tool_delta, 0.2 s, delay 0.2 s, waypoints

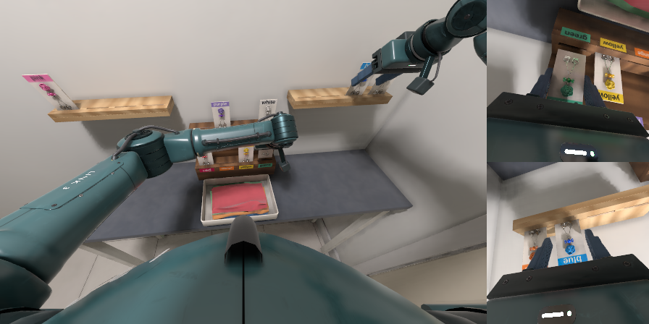R 346 181 468, -7 76 65, -100 -1 -10, 63. L 82 397 436, -5 79 61, -99 1 -10, 55. Base. Head 0 48. Camera 541, 0 74 67, 100 0 0

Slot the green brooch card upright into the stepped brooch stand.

R489501522500500500500 L505500507500500500497 B500500500 E500499
